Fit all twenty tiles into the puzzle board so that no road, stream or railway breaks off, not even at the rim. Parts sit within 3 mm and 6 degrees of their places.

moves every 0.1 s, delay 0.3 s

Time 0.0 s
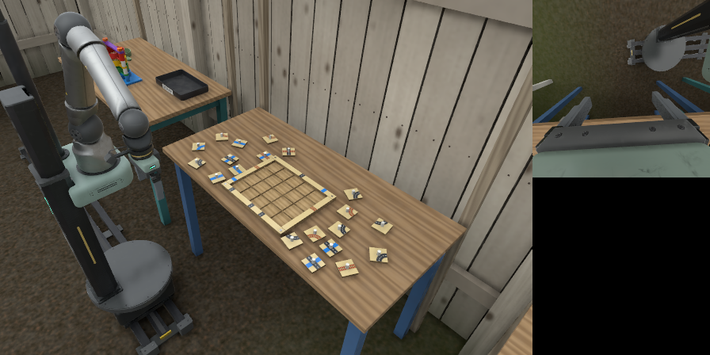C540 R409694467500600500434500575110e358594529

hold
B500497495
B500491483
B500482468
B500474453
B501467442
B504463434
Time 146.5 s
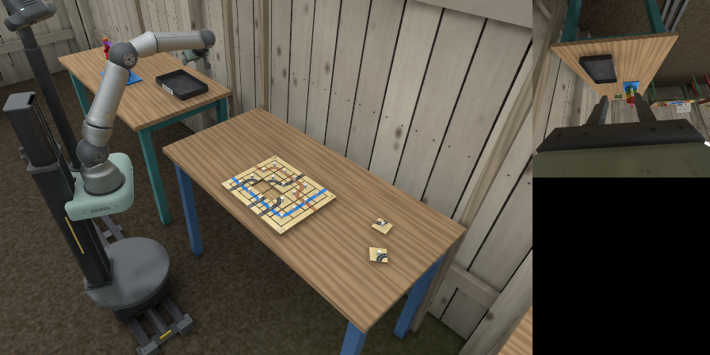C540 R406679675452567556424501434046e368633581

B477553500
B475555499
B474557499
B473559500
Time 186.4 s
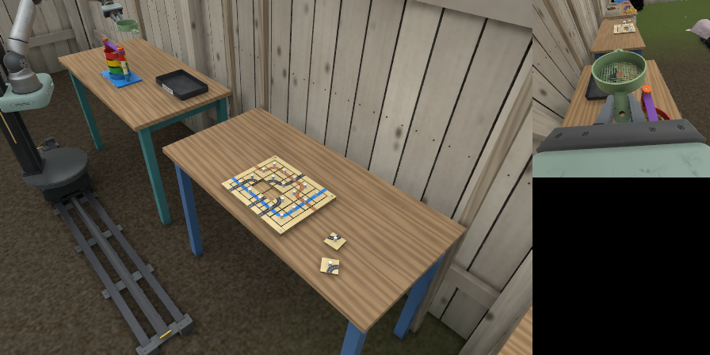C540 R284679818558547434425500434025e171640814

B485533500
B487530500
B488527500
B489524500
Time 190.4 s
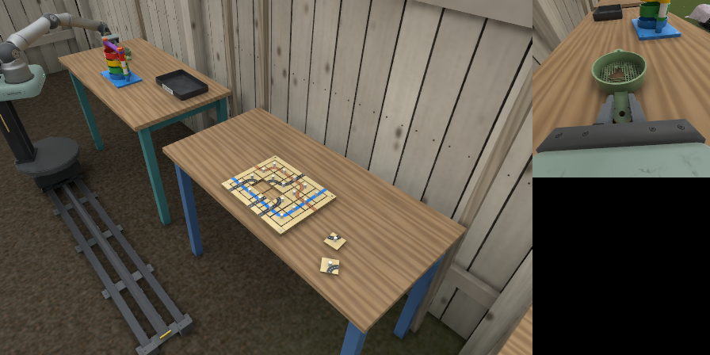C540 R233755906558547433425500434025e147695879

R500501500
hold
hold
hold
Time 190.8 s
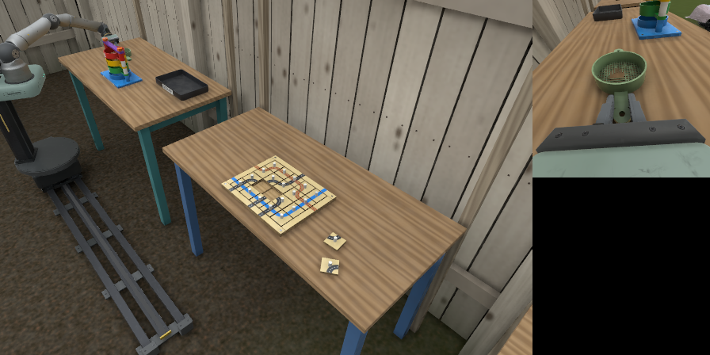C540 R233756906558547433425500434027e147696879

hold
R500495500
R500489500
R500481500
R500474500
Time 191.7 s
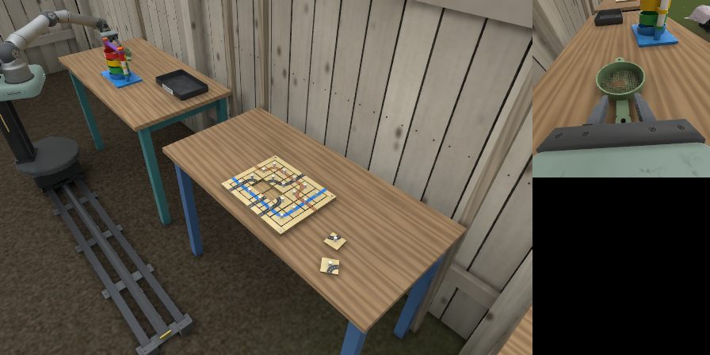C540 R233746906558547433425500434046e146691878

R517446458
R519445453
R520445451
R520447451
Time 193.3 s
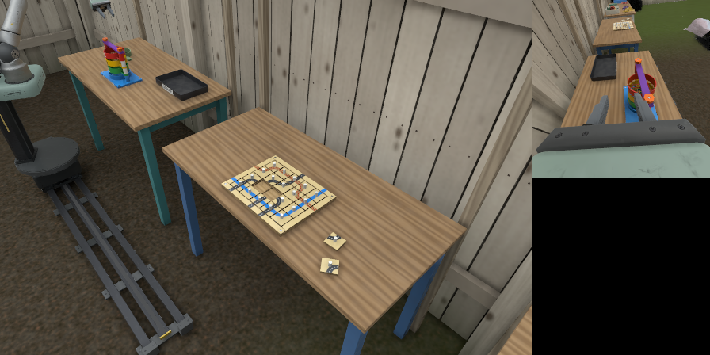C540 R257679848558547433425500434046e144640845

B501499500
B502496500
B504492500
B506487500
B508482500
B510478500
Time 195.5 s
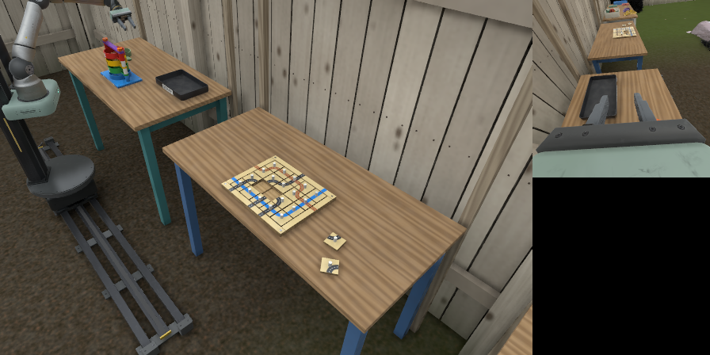C540 R308679790558547433425500434046e194640787

B530433499
B531433500
B531433500
B531433500
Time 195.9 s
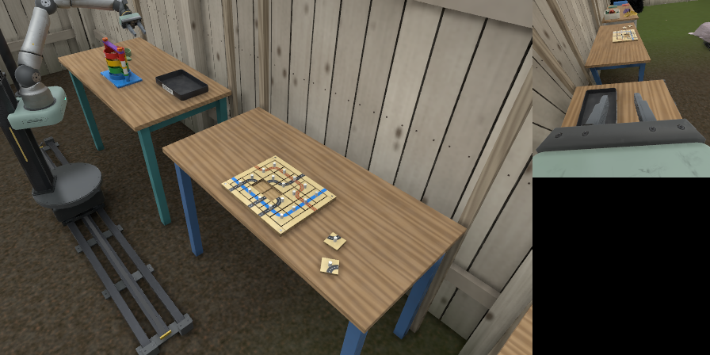C540 R328679766558547433425500434046e215640763

B530434500
B530435500
B530436500
B529437500
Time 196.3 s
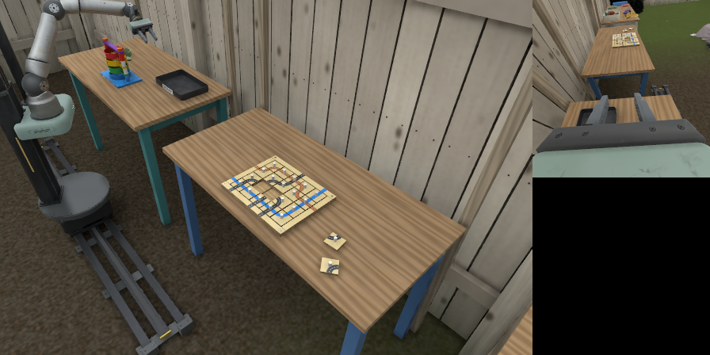C540 R350679741558547433424500434046e236640739

B528439500
B527441500
B526443500
B525446500
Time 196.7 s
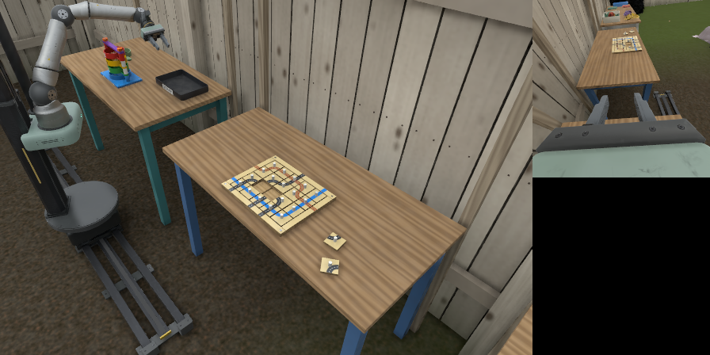C540 R370679717558547433424500434046e257640715

B524449500
B522451500
B520454500
B519458500
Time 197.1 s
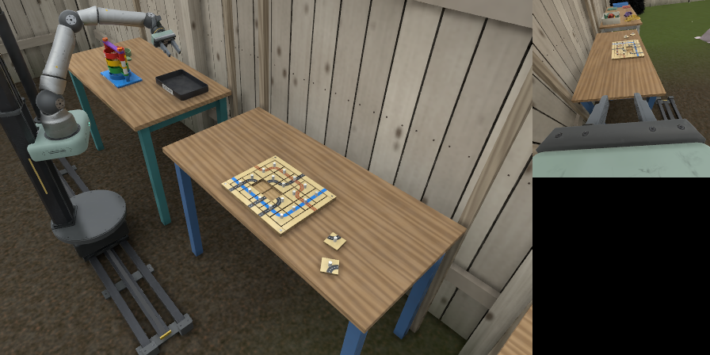C540 R388679697558547433424500434046e275640694

B518463500
B516466500
B513469500
B512474500
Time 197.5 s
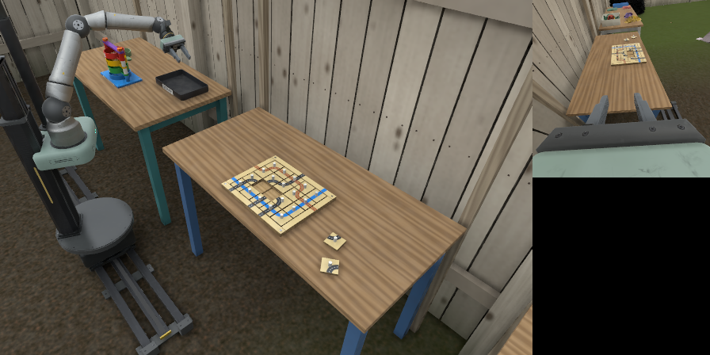C540 R403679679558547433424500434046e289640677

B511478500
B508482500
B506487500
B504492500
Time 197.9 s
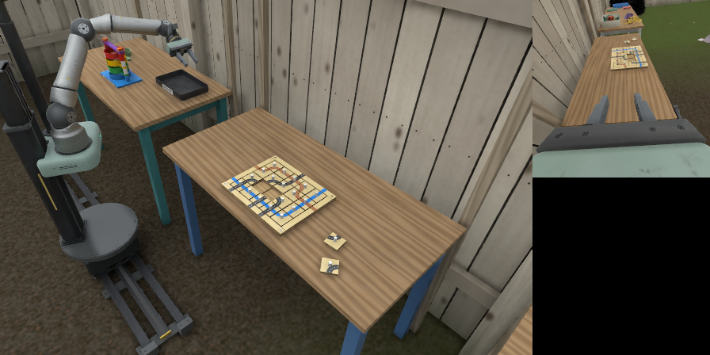C540 R413679668558547433424500434046e299640666

B502495500
B501496500
B503493500
B507485500
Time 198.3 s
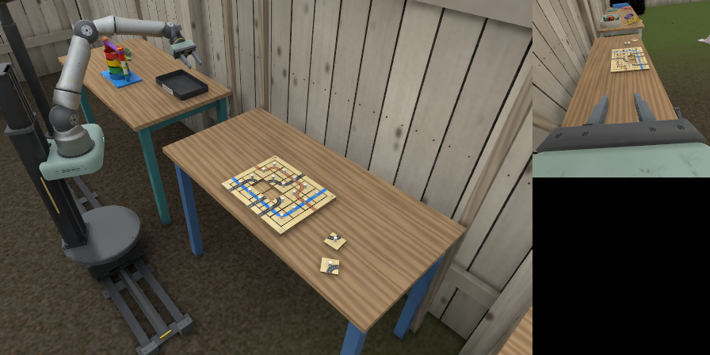C540 R417679663558547433425500434046e304640661

B511476500
B515469500
B517463500
B519457500
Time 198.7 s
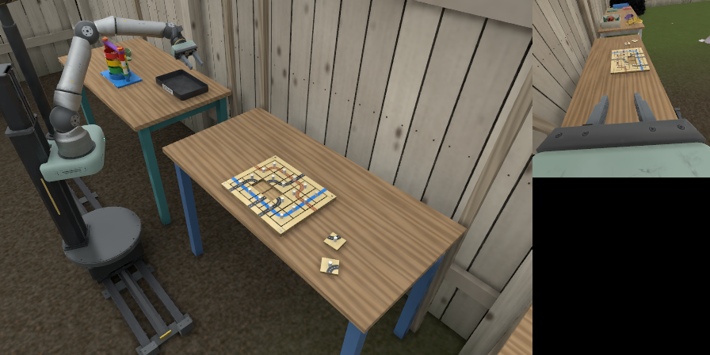C540 R420679661558547433425500434046e306640658

B523451500
B525446500
B526443500
B528441500
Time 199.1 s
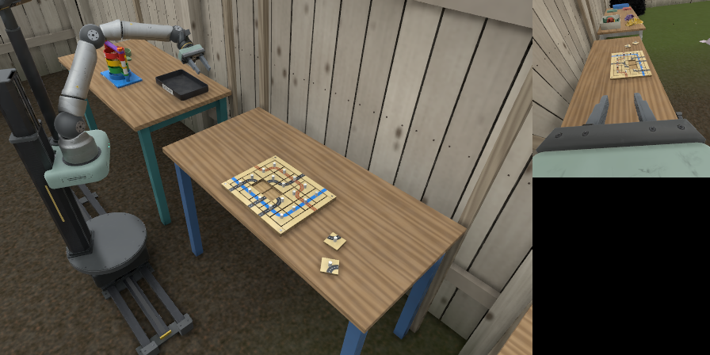C540 R431679647558547433424500434046e317640644

B528438500
B528436500
B530437500
B529438499
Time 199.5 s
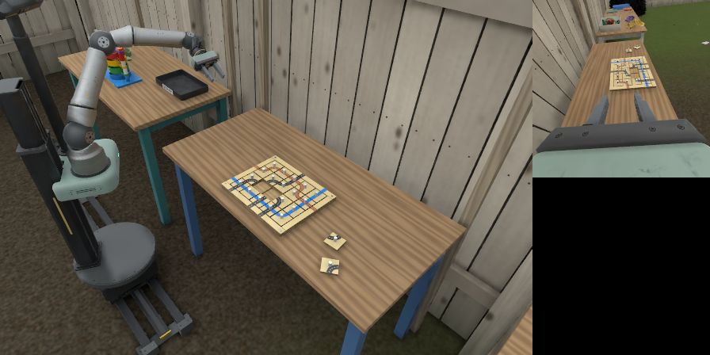C540 R449679627558547433425500434046e336640624

B527439499
B527442500
B526446500
B523450500
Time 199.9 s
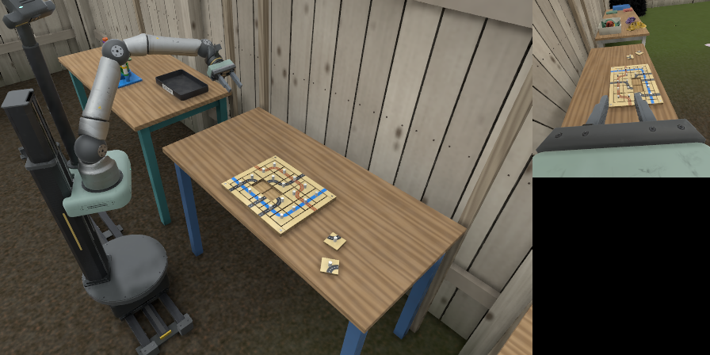C540 R469679603558547433424500435046e356640600

B520455500
B518461500
B515468500
B510478500
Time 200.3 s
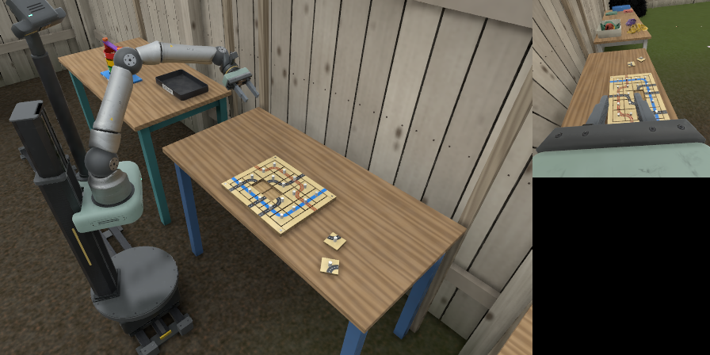C540 R487679583558547433424500435046e373640580

hold
hold
hold
hold
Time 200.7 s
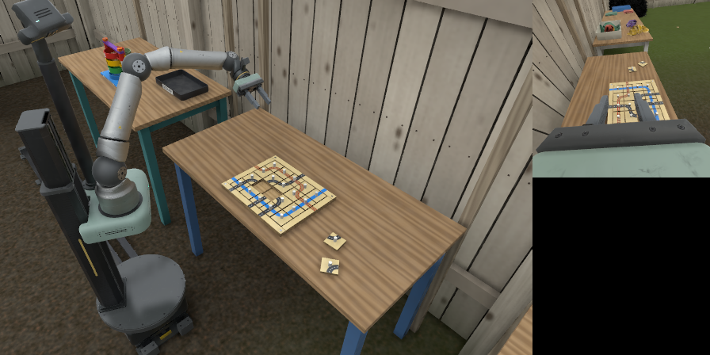C540 R497679570558547433424500435046e384640568

hold
hold
R502500496500500500485
R504500490501500501500
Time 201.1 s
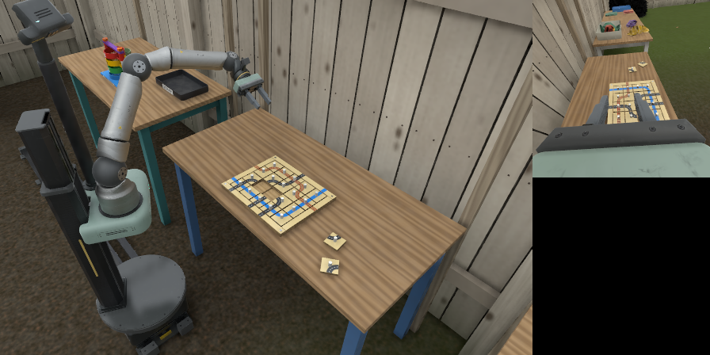C540 R497679571558547433424500435046e383640568

R509500477502500502500
R515500465503499503500
R519500455504499504500
R521500450505499505500
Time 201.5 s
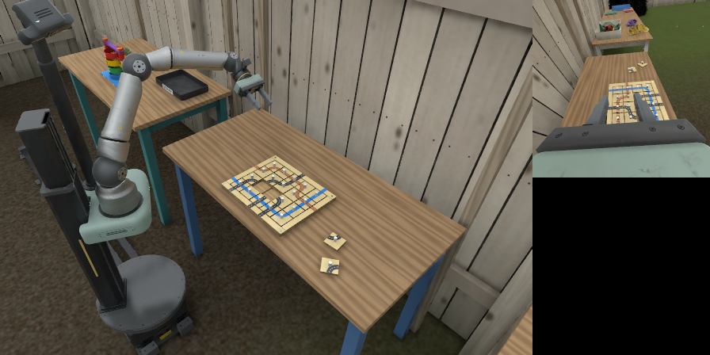C540 R498679568557548434424500435046e384639567

R522500448505499505500
R521501447504499504500
R521500448504499504500
R521500449505499504500e517498480
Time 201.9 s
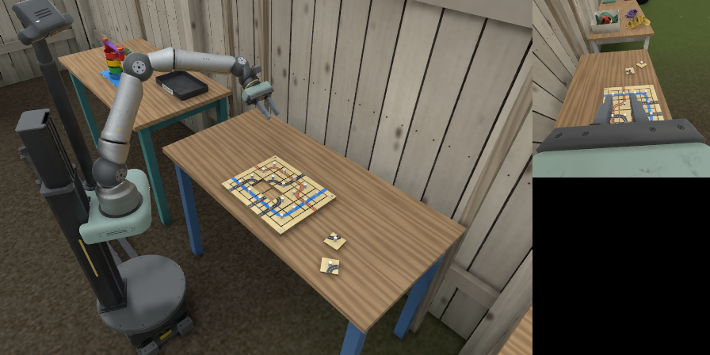C540 R507679547555556437425499434031e389635558

R521502448505499504500
R521506449505499504500
R521512449505499504500
R521519449505498504500
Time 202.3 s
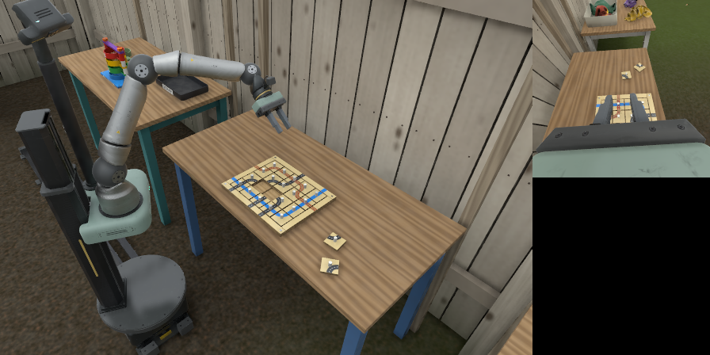C540 R516679524552563442426499433031e396633548

R521528449505498504500
R520536449504499505500
R520544450504499505500
R520552450505499504500
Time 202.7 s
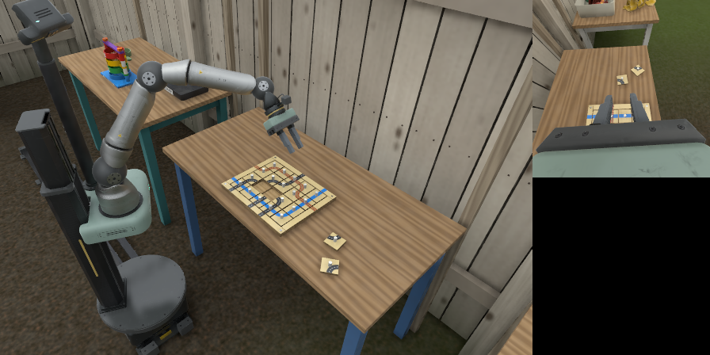C540 R526686502548571448428499431031e406634538

R520558449505499503500e535527472
R520560450505498504500e536531469
R520558451505498504500
R519554451505499504500
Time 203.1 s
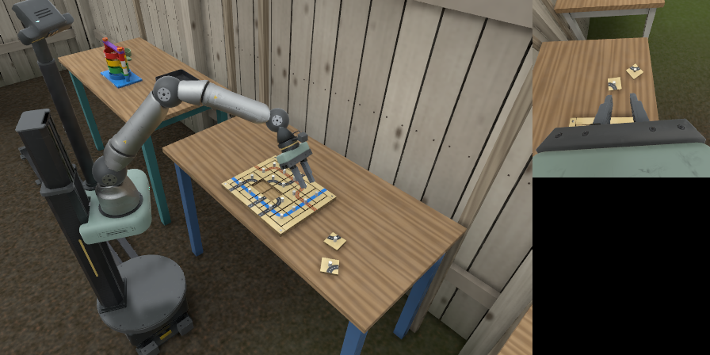C540 R535707479544577454428499430031e420642526

R519548453505499504500
R518540456504499503500
R514530464503499502500
R510522475503499502500
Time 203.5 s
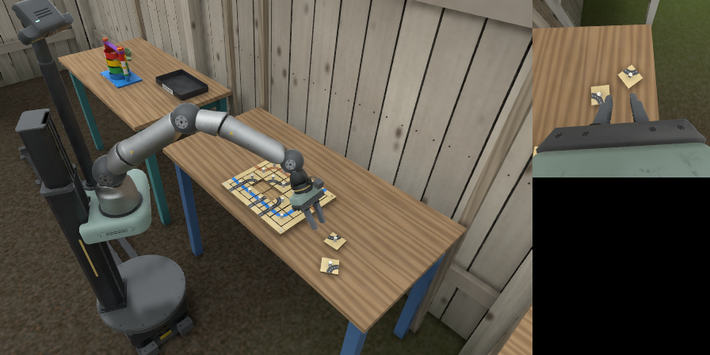C540 R543732458539583461430499429031e436657511

R506513485
R503507493
hold
R501501500
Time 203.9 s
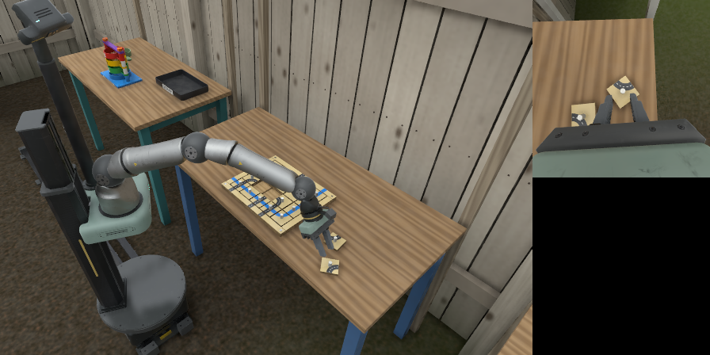C540 R549744443536587465431500428031e444675495

R500500500
hold
R500500500
R503506498
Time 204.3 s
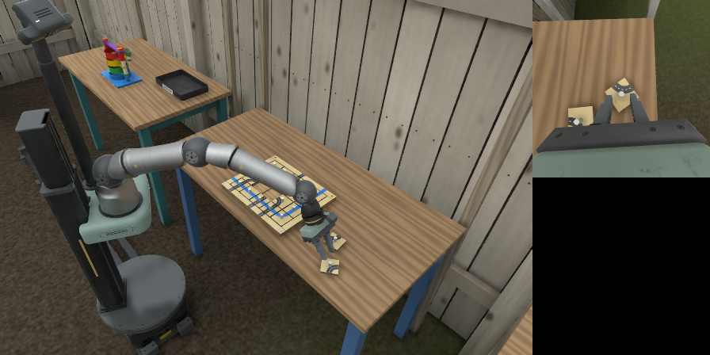C540 R549745442536587465431500428031e444678493

R505511495
R506516494
R505517496
R503514498
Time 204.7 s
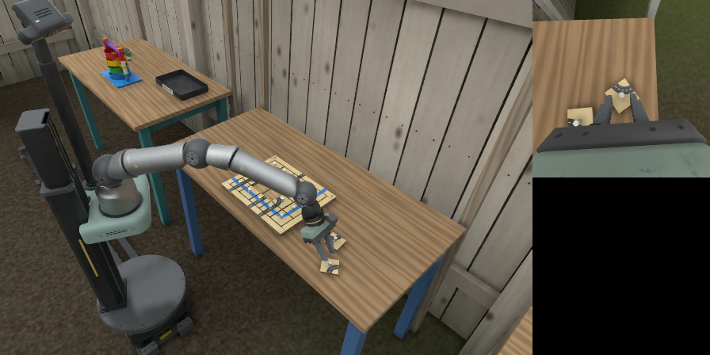C540 R550747442536587465431500428031e445679493

R501507498
R501502499
R500501500
hold
